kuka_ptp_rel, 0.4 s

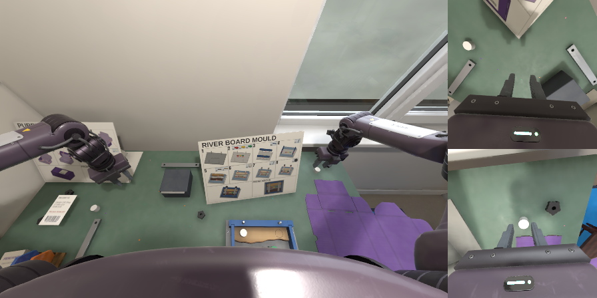R joints 91 54 -126 63 -58 16 -76, 520 -477 54, 0 0 -100, -1 -100 0, 37. L joints 110 78 -126 107 -73 -1 -23, 401 403 134, 0 0 -100, 64 -77 0, 32. Torso joints 747. Base. Head 0 52. Camera 131 0 690, 61 0 -79, 0 -100 0

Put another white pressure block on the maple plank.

R: PTP_REL {A1 -0.85, A2 -0.04, A3 0.03, A4 -0.34, A5 0.75, A6 -0.02, A7 -0.04}
L: PTP_REL {A1 0.00, A2 -0.06, A3 0.03, A4 0.06, A5 -0.03, A6 0.01, A7 0.11}
